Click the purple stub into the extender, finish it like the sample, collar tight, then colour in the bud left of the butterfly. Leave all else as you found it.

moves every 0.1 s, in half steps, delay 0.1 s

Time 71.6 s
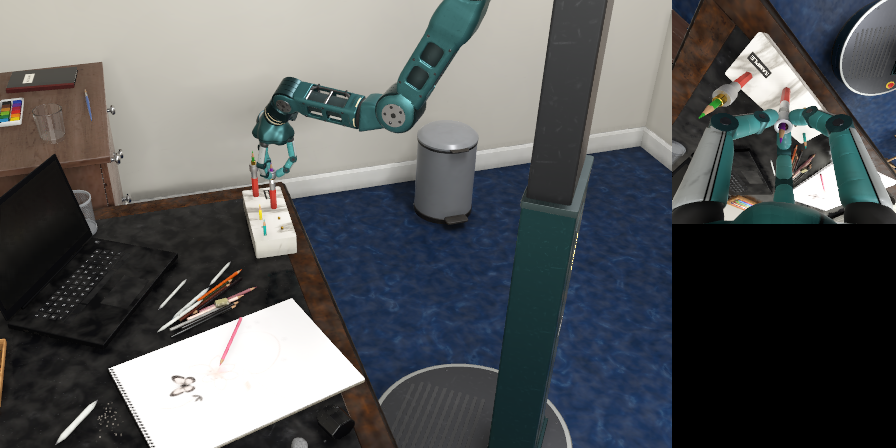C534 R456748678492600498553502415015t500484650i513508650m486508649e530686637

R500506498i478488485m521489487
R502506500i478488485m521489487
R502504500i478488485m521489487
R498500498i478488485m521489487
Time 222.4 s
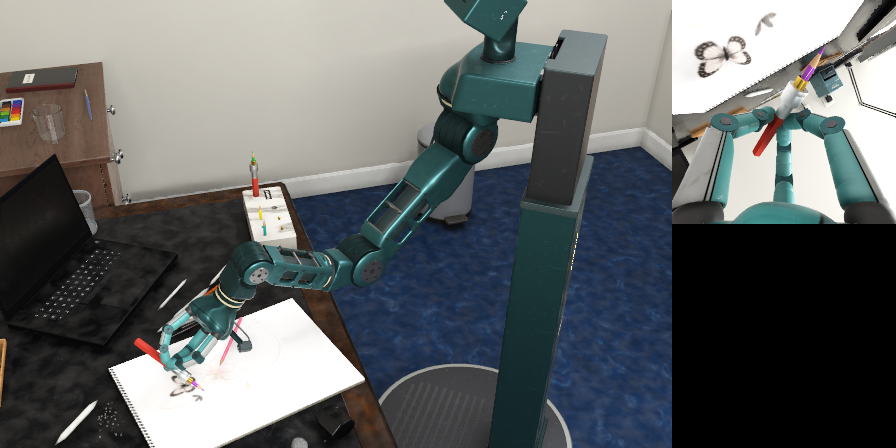C534 R417762526434541437512423438006t500480653i506503647m494504647e508748585

R517486475536466556500
R517484475536468558500
R517486477536470558500
R517492477533472559500
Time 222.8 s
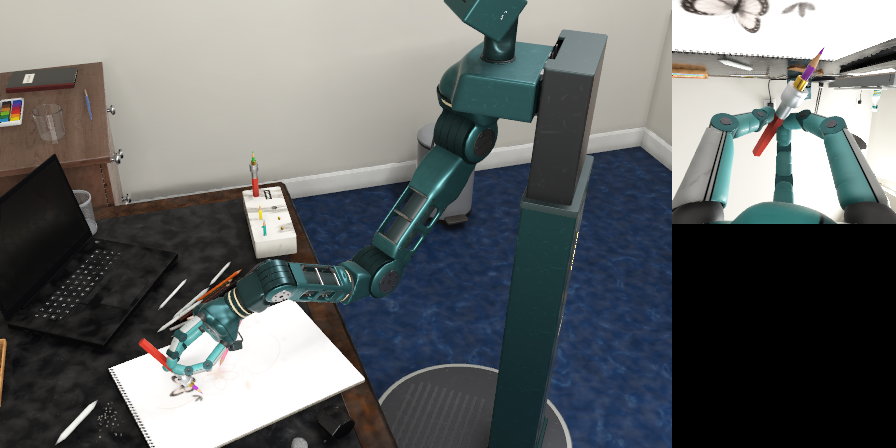C534 R421759520436532430556457429006t500480653i506503647m494503647e516755586

R517500477533474561500
R517510477531476559500
R514518478528478556500
R514520482525482550500
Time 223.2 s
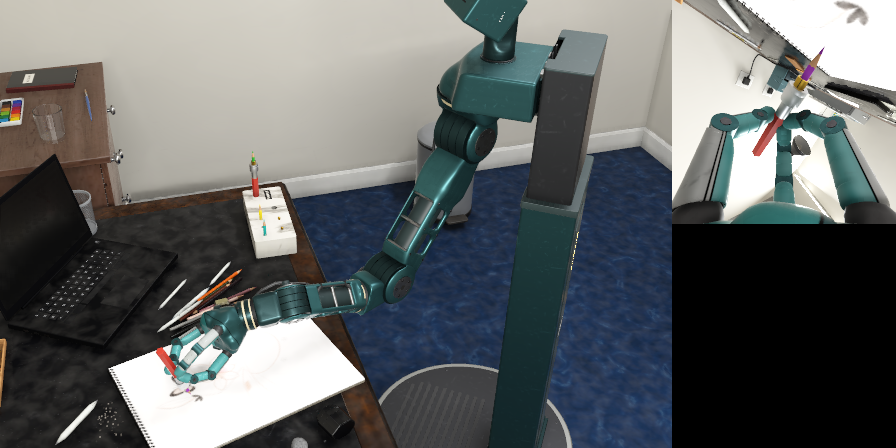C534 R424759515438522425578505437006t500480653i506503647m494503647e523761588

R511516484521484541500
R509512487514488531500
R506512491510492522500
R503516496506496511500
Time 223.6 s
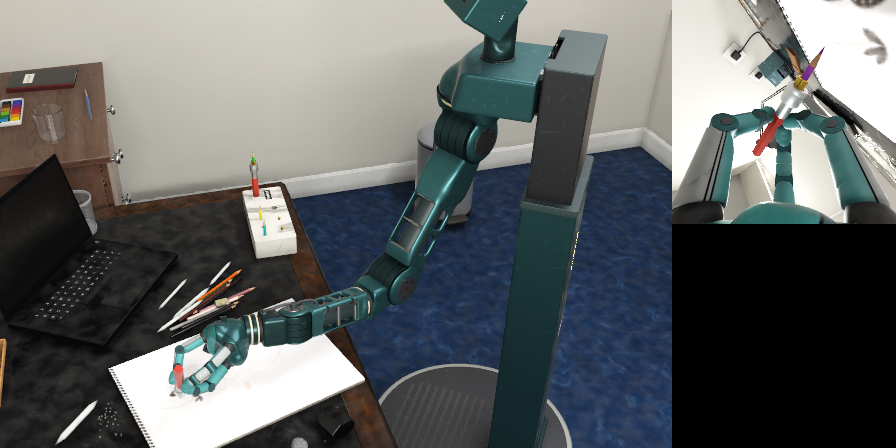C534 R427762511441516421578535449006t500480653i506503647m494503647e525764590

R500520500
R500516502
R498508500
R491504496500500500500
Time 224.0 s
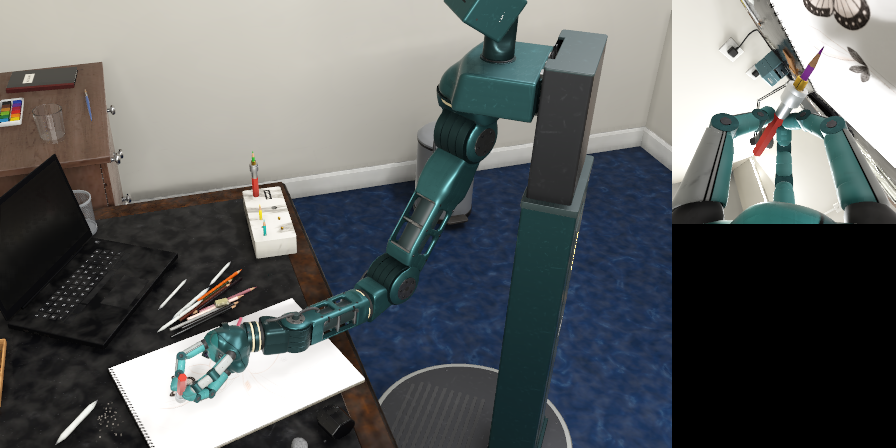C534 R427766511441515420578538450006t500480653i506503647m494504647e525764590

R481502494
R475500493
R477500491
hold
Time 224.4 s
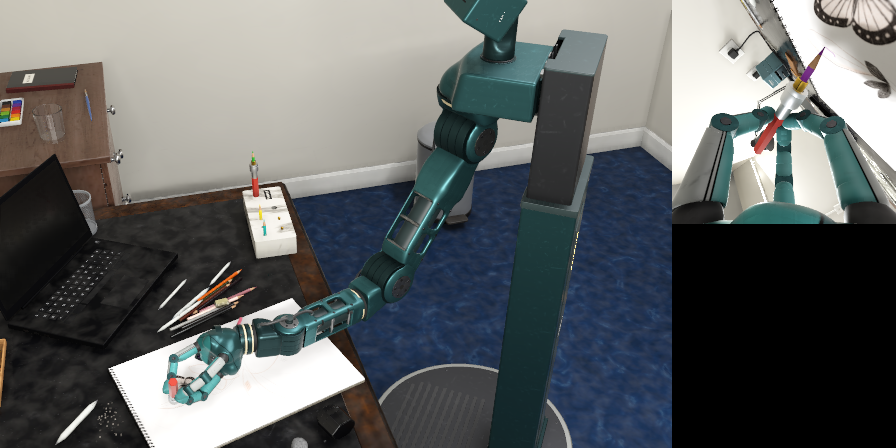C534 R423766509441515420578538450006t500480653i506503647m494504647e522761588

R496500499
hold
R500500500
R502500498
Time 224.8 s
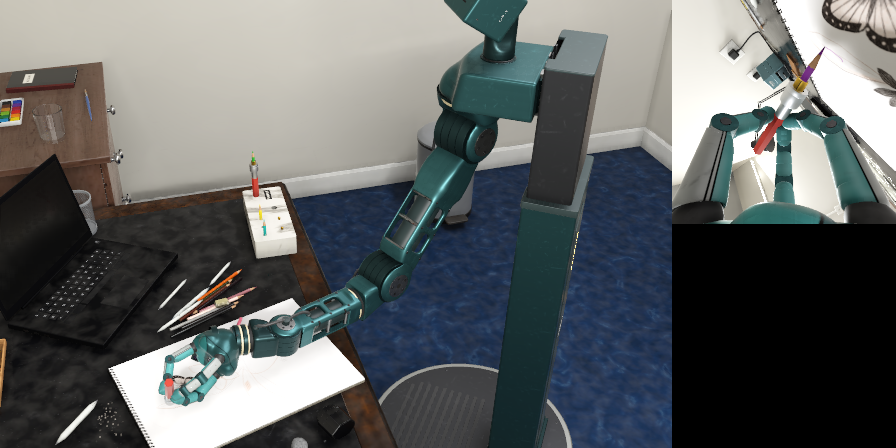C534 R422766509441516420578538450006t500480653i506503647m494504647e521760588

R511502496
R519504496
R525502495
R523500496
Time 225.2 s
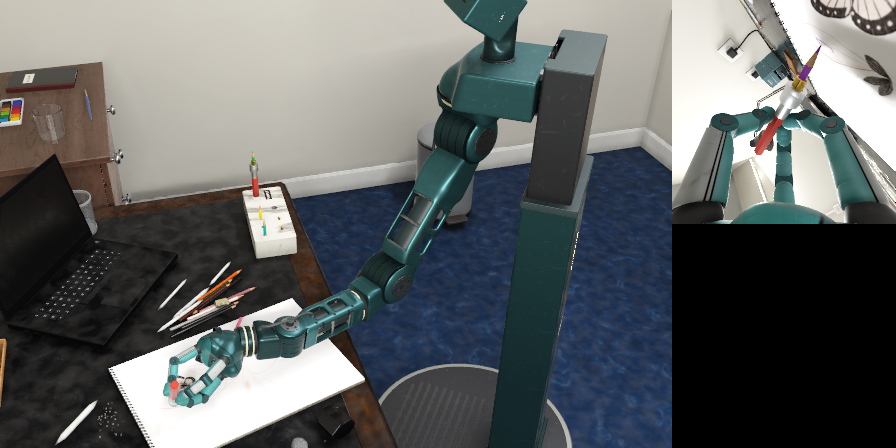C534 R425767508441516420578539450006t500480653i506503647m494504647e522761588

R507500495
R491500492
R485500493
R487500495
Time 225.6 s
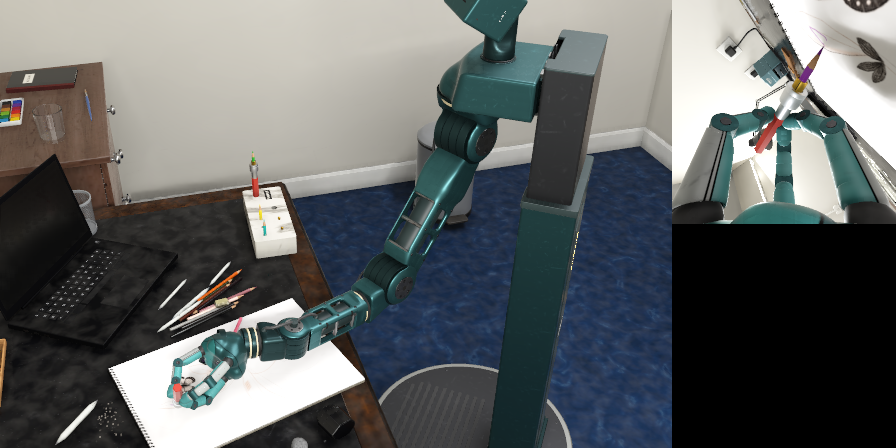C534 R426767507441516420578538450006t500480653i506503647m494504647e523761587

R500502500
R513500507
R521500508
R519500508
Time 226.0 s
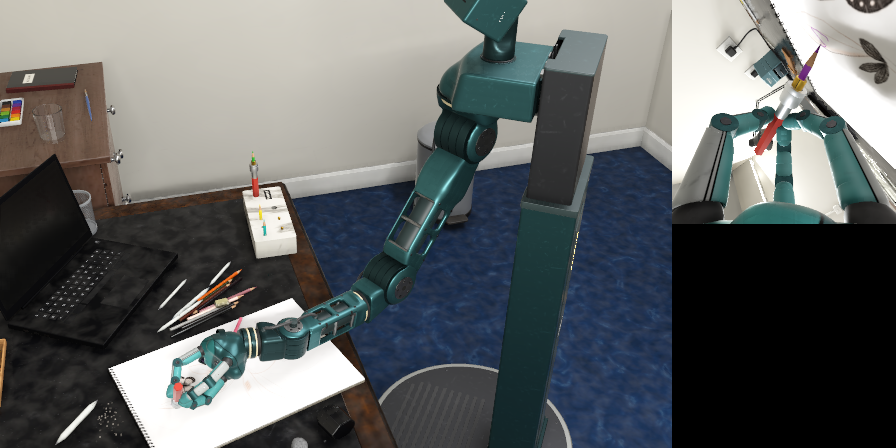C534 R426767507441516420578538450006t500480653i506503647m494504647e523761587

R500502500
R479502492
R467502490
R469500490
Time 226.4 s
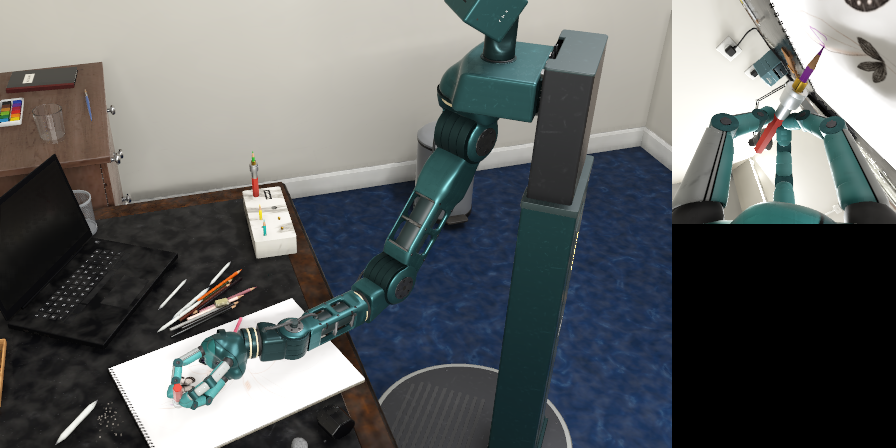C534 R425767507441515420578538450006t500480653i506503647m494504647e523761587

R488500498
R511500506
R524500511
R530500512
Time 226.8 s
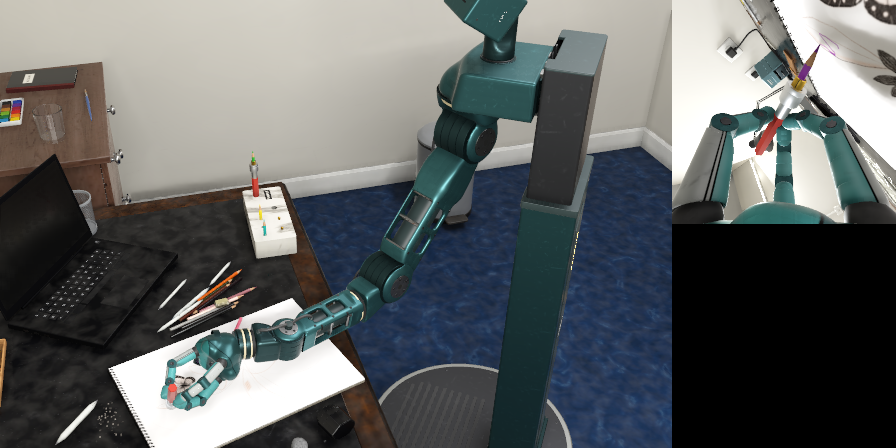C534 R424767507441516420578538450006t500479653i506503647m494504647e521759586

R529502510
R521502508
R502500500
R485500495
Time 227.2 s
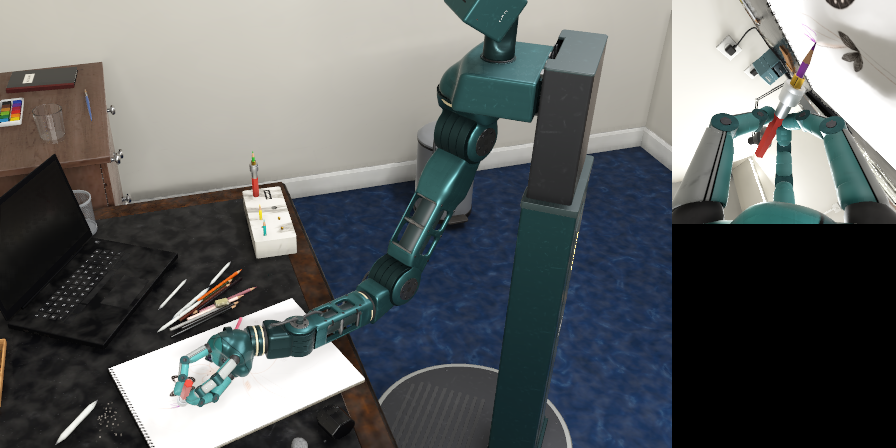C534 R429767509441515420578539450006t500479653i506503647m494504647e526764589

R471502490
R466502487
R470500488
R477500491
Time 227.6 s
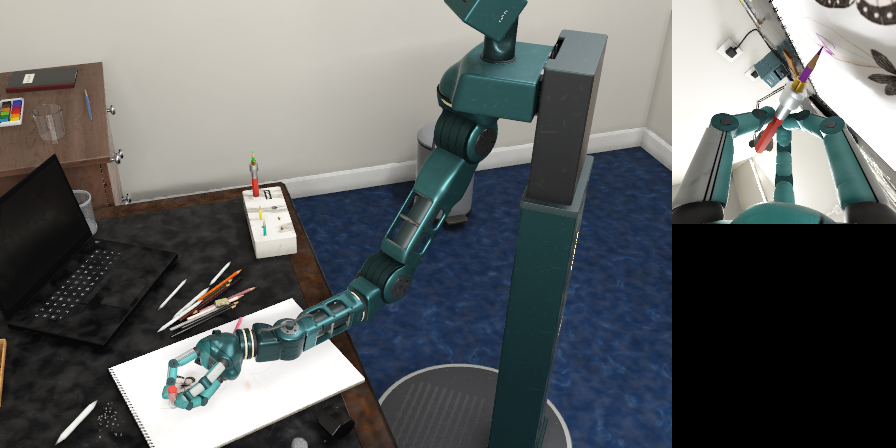C534 R424767507441515420578538450006t500479653i505503646m494504647e522760587

R496500501
R517500509
R532500512
R536500513
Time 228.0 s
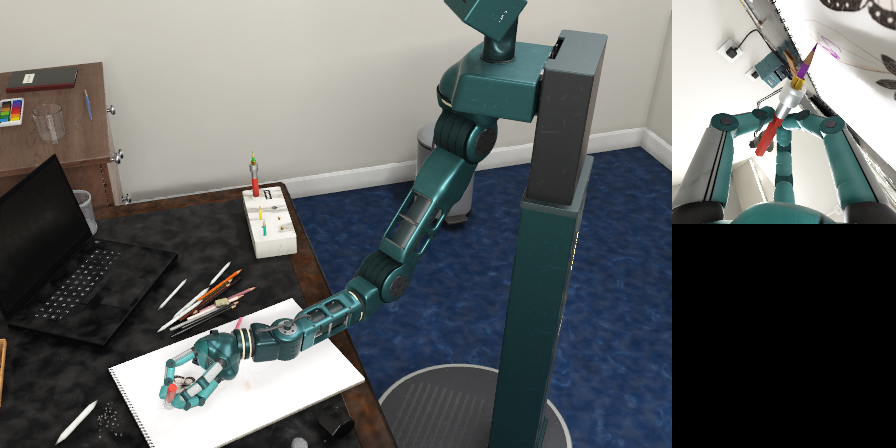C534 R423767507441516420578538450006t500479653i505503647m494504647e521759586

R534502513
R528502512
R515500507
hold
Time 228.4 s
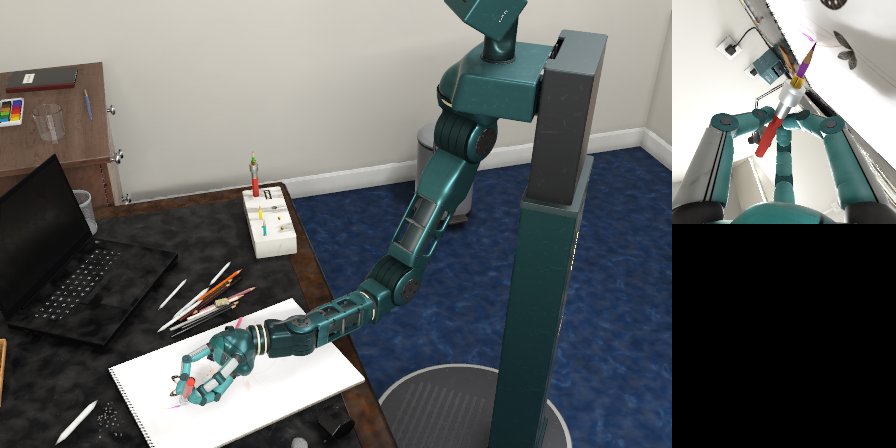C534 R430767510441515420578539450006t500479653i505503647m494504647e527765590

R500502500
hold
R500500500
R492500498
R483500495
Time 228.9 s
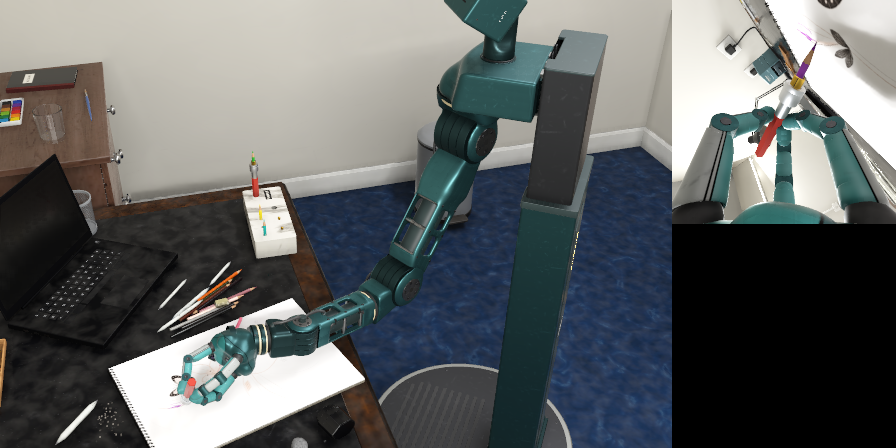C534 R430767510442515420578539450006t500479653i505503647m494504647e527765590

R473502491
R470502488
R470500488
R472498488
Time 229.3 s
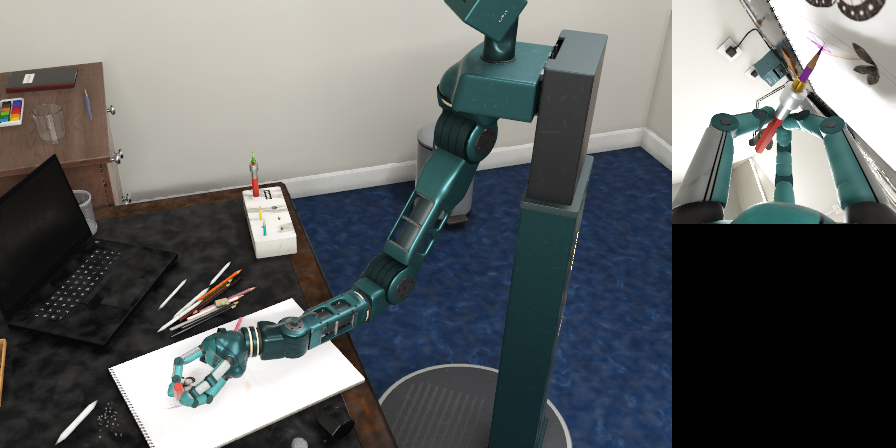C534 R425767508441516420578538450006t500479653i505503646m494504647e523761588

R473500491
R479500494
R498500500
R515500507
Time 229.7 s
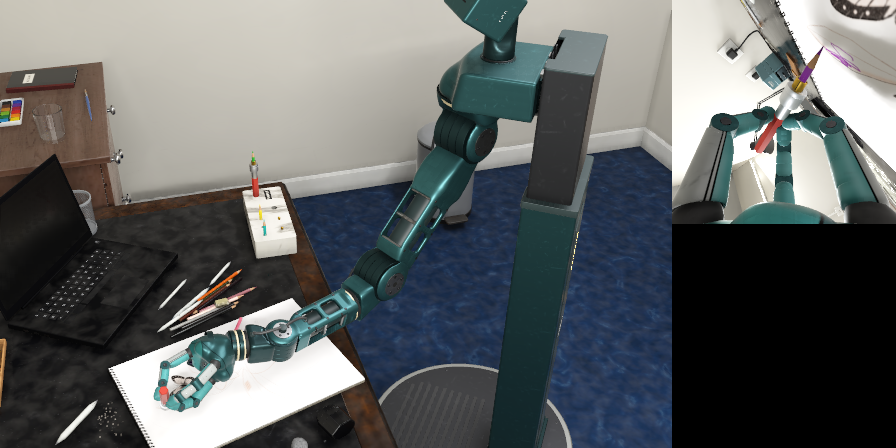C534 R420767506442516420578538450006t500479653i505503646m494504647e518756585

R528500512
R534500513
R538502514
R536502513
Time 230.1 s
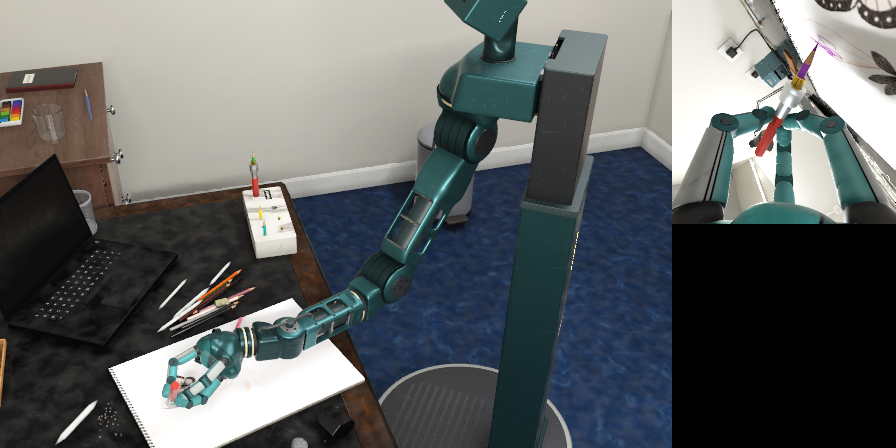C534 R425766508441516420578538450006t500479653i505503647m494504647e523761588

R530500512
R522500510
R504502503
R485502493
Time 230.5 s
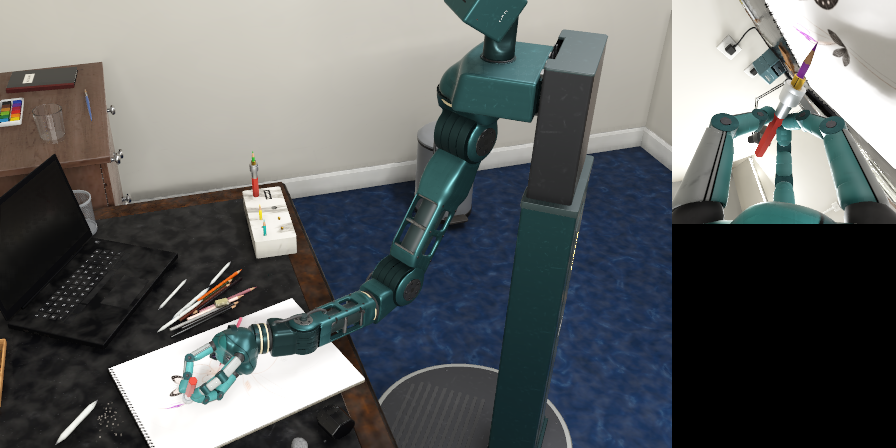C534 R431766510441516420578539450006t500479653i505503647m494504647e528766591

R470502488
R464500487
R462500486
R464500487
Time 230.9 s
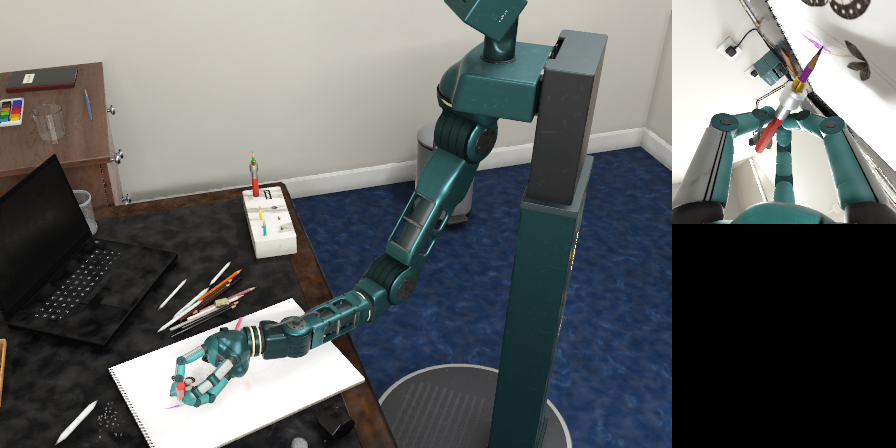C534 R426767508441516420578538450006t500479653i505503646m494504647e524762588

R468500488
R475500491
R496500499
R517500507
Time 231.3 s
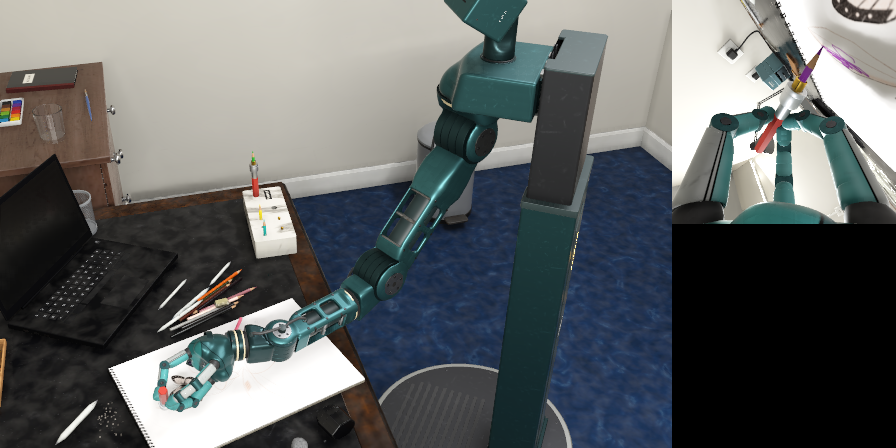C534 R419767506442515420578538450006t500479653i505503646m494504647e517756584

R532500512
R538500516
R540500516
R538502516
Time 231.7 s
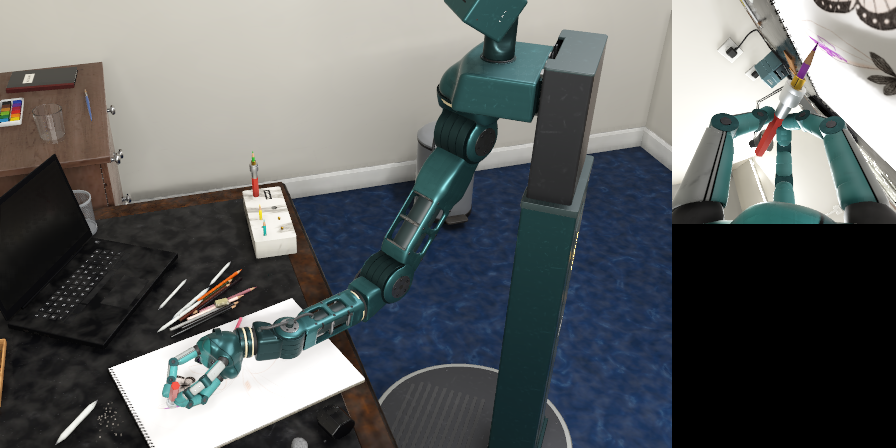C534 R424767508441516420578539450006t500479653i505503647m494504647e523761588

R532502512
R525500509
R507500503
R489500496
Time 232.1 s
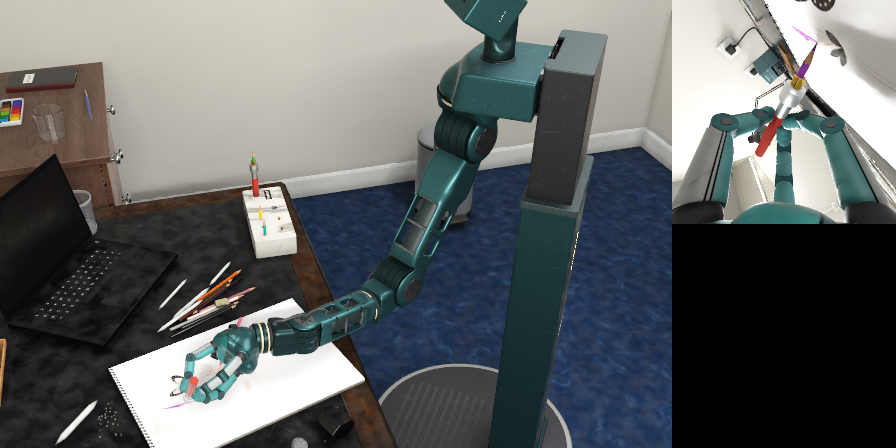C534 R431767511441516420578539450006t500479653i505503647m494504647e529766592

R475500491
R469502490
R468500488
R468500488
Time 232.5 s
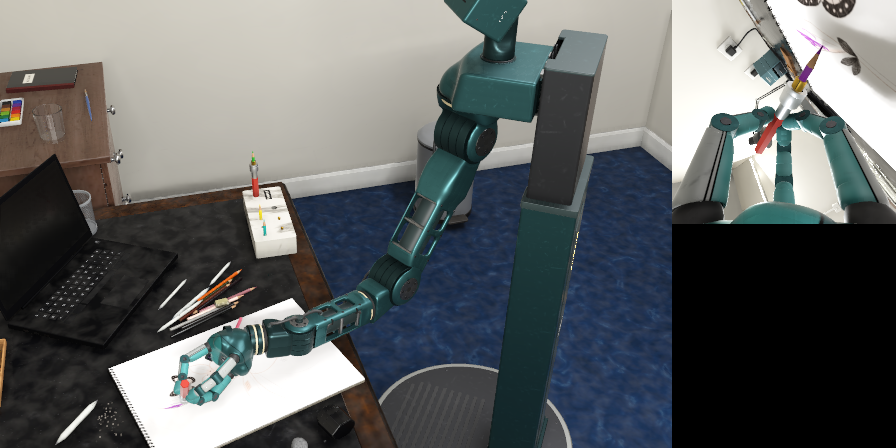C534 R428767509441515420578538450006t500479653i505503647m494504647e525764589

R468500488
R470500488
R473500491
R479500494
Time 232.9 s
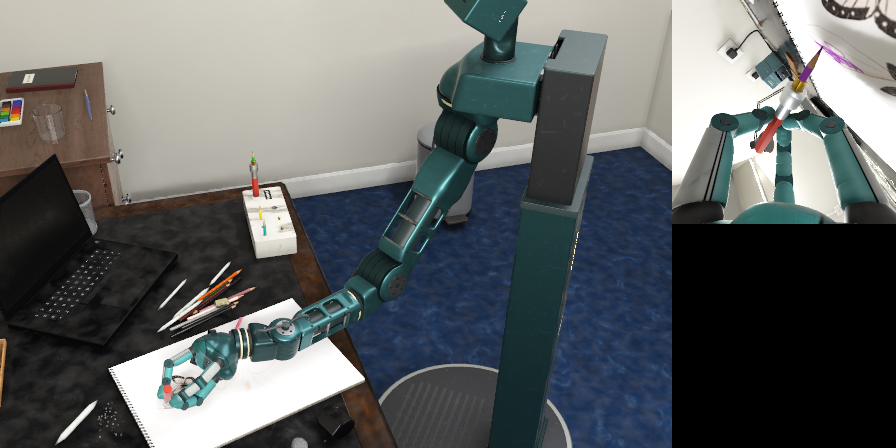C534 R422767507442515420578538450006t500479653i505503646m494504647e519758586

R496500499
R513500505
R527500509
R532500512
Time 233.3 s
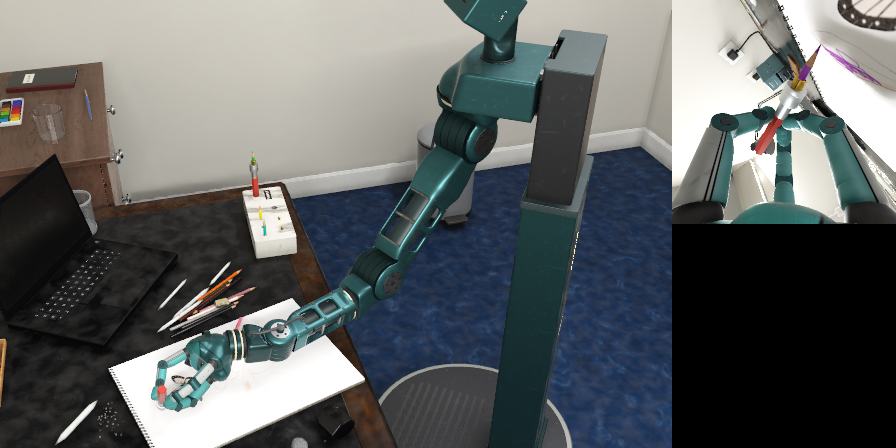C534 R420767506441516420578538450006t500479653i505503647m494504647e518757585

R534502515
R534502515
R534502513
R530500512
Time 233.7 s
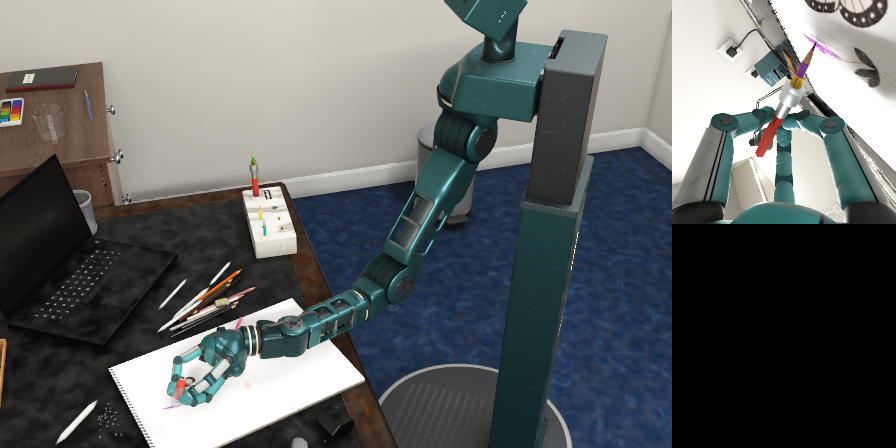C534 R427767509441516420578539450006t500479653i505503647m494504647e524763589

R526500511
R519500508
R504502501
R487500495
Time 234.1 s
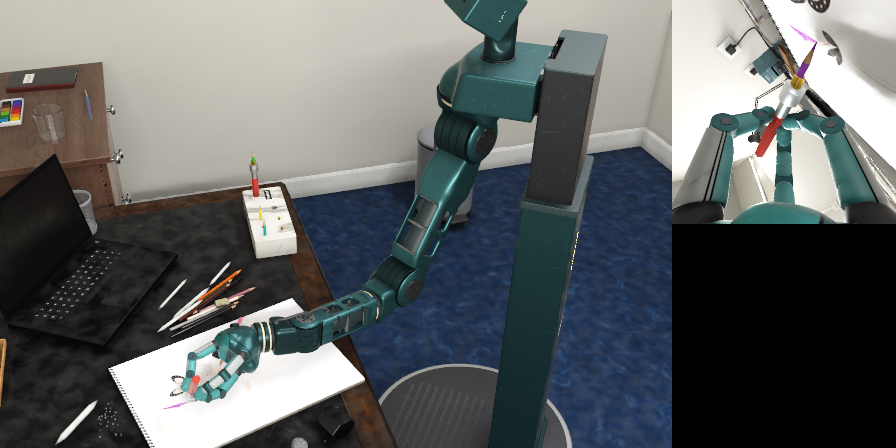C534 R432767511442516420578539450006t500479653i505503647m494504647e529767592

R473500491
R468500488
R466500487
R466500487
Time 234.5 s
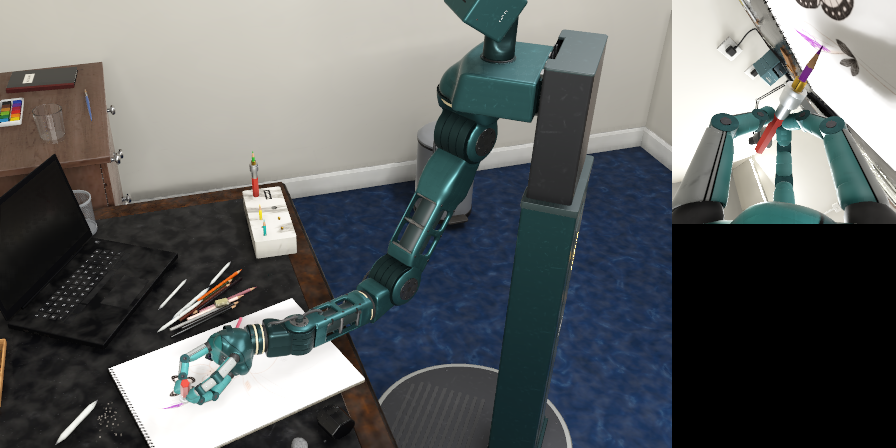C534 R428767510441516420578538450006t500479653i505503647m494504647e525764590

R466500487
R468500488
R471500490
R477500491
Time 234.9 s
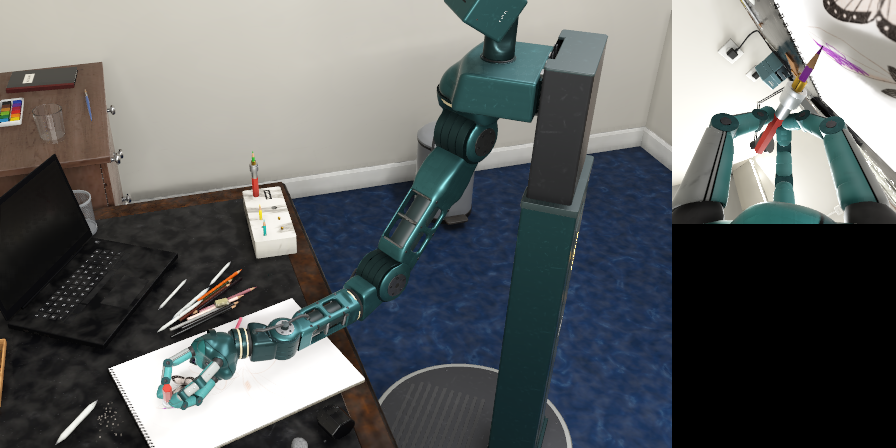C534 R421767507442515420578538450006t500479653i505503646m494504647e519758586

R487500495
hold
hold
hold
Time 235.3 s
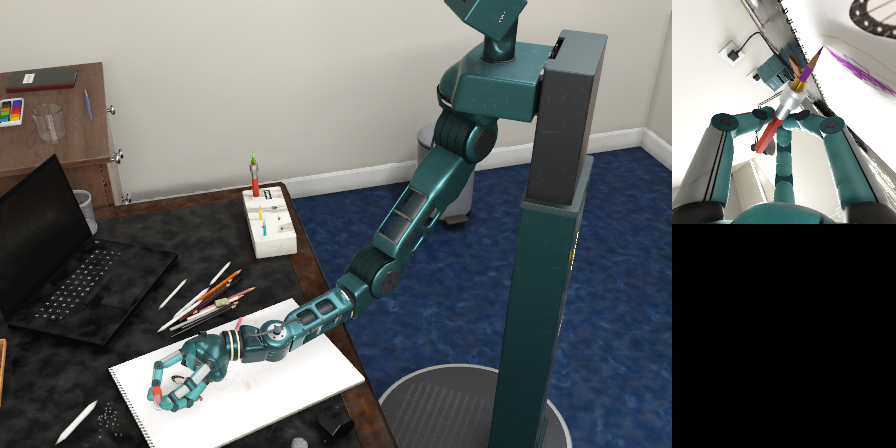C534 R417767506441516420578538450006t500479653i505503646m494504647e516754584

R509502504
R519502508
R528502512
R534502513
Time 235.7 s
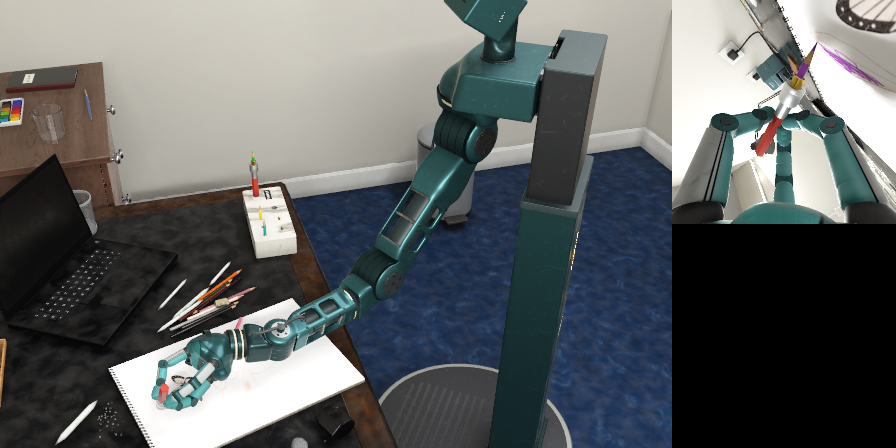C534 R419767506441515420578538450006t500479653i505503647m494504647e518756585

R538502514
R538502516
R536500515
R534502515
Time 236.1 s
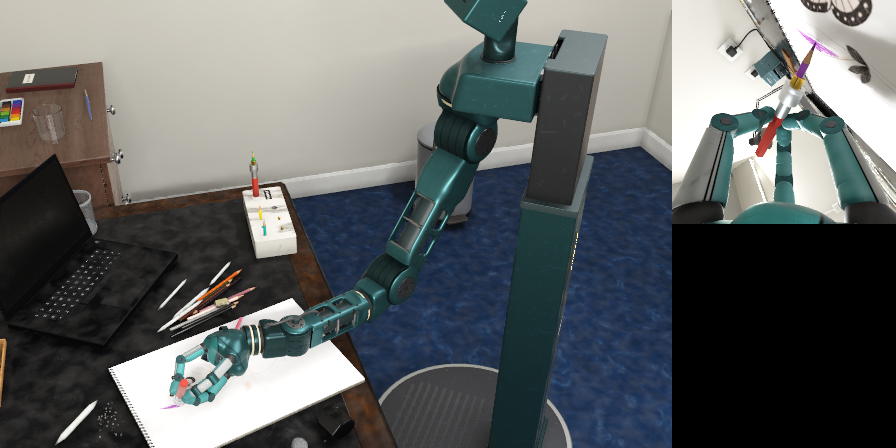C534 R427767509441515420578539450006t500479653i505503647m494504647e525763589

R530502512
R523502509
R504500501
R485502495
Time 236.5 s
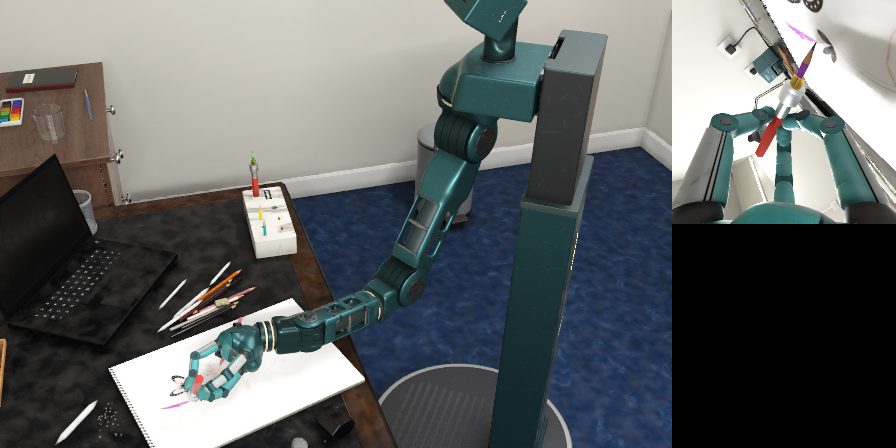C534 R433767512442515420578539450006t500479653i505503647m494504647e530767593

R471502490
R466500487
R462500486
R462500486
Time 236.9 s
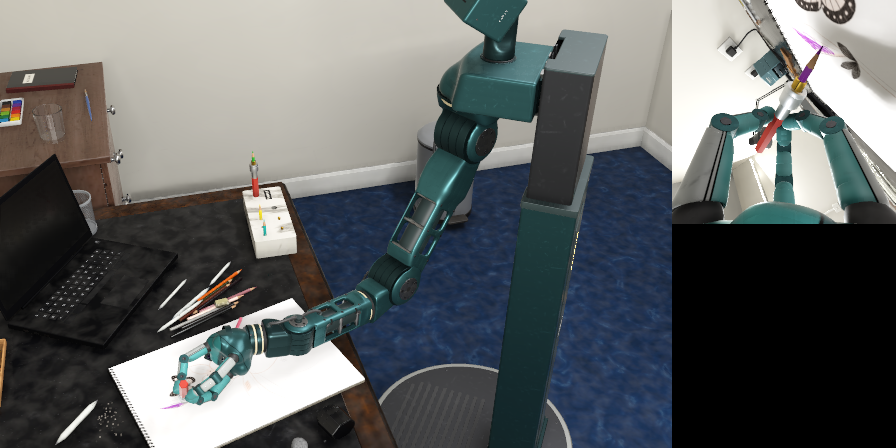C534 R427767510441515420578538450006t500479653i505503646m494504647e526764590

R462500486
R464500487
R468500488
R477500491
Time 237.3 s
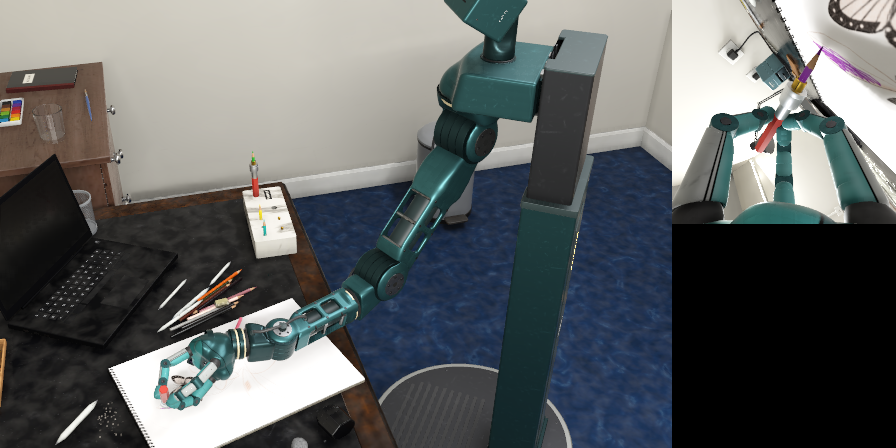C534 R419767507441515420578538450006t500479653i505503646m494504647e518757586

R496500499
R515500507
R531500510
R536500513
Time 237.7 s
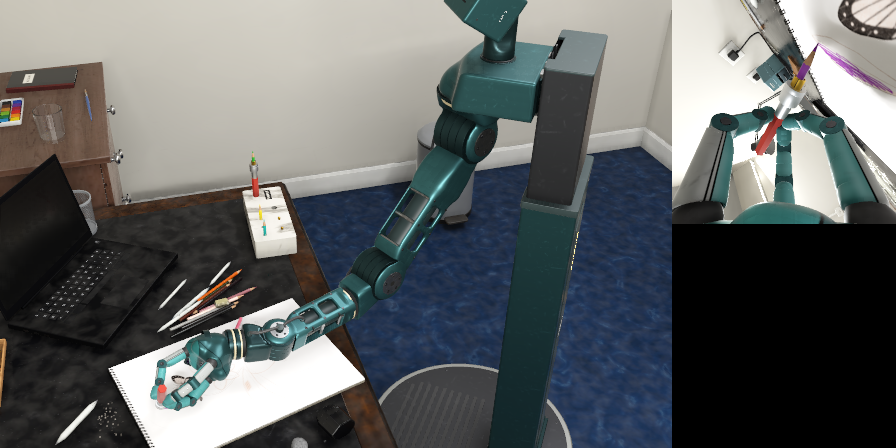C534 R419767507441516420578538450006t500479653i505503647m494504647e517756585

R540500516
R540502516
R538502516
R536502515
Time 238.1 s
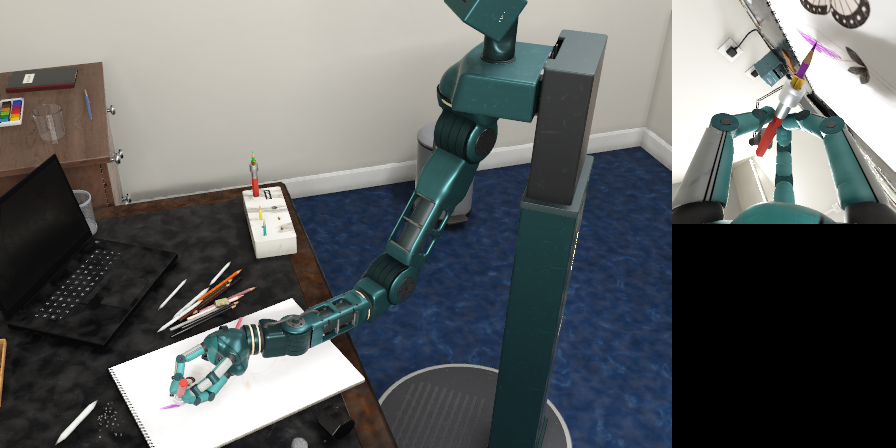C534 R428767510441516420578539450006t500479653i505503647m494504647e525763589

R532502512
R523500509
R504500501
R485502495
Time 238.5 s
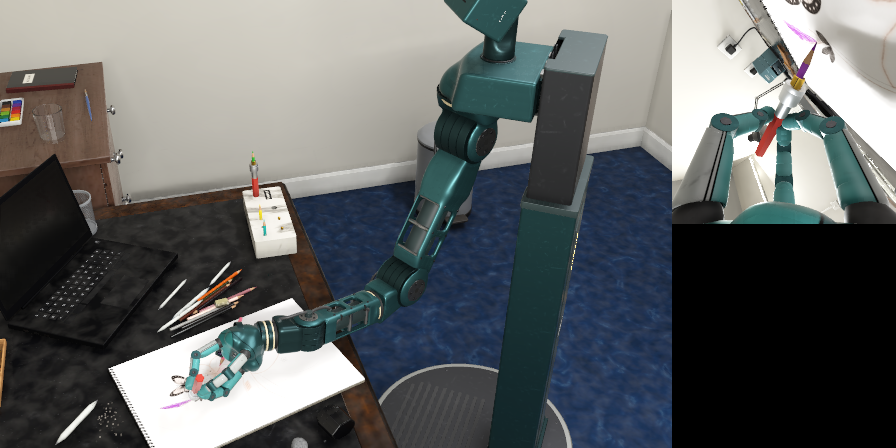C534 R434767512442516420578539450006t500479653i505503647m494504647e530768593

R469500490
R464500487
R460500484
R460500484
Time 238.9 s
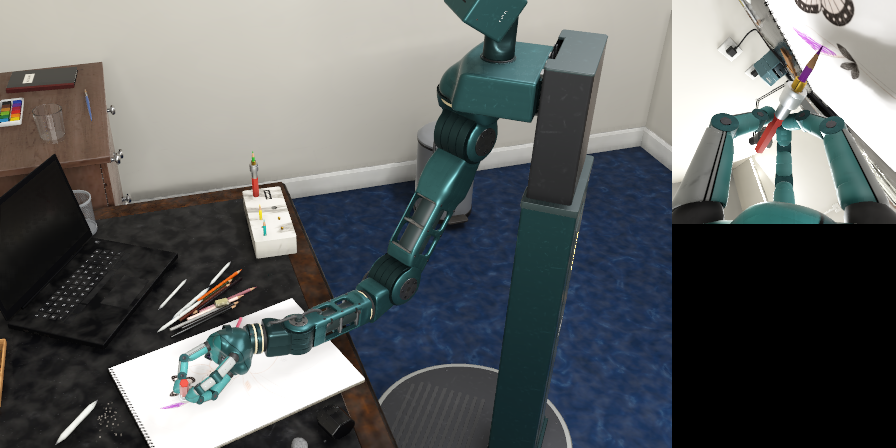C534 R427767510442516420578538450006t500479653i505503646m494504647e526764590

R460500486
R462500486
R468500488
R475500491
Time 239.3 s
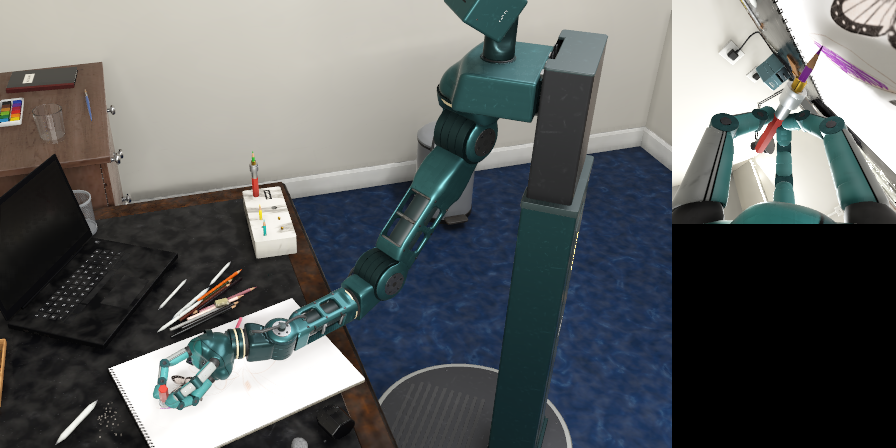C534 R419767507442515420578538450006t500479653i505503646m494504647e518757586

R494500499
R511500504
R525502509
R530500512
